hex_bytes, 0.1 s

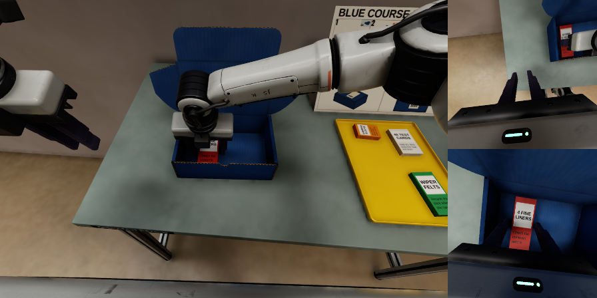R -44 474 344, 1 97 26, 100 0 -3, 72. L -264 304 239, 1 97 26, 100 0 -2, 28. Base. Head 2 54. Camera 496, 0 81 59, 100 0 0

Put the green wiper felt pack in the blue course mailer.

8557FF6C18008008005FF800800800800800800C8B800800800800800
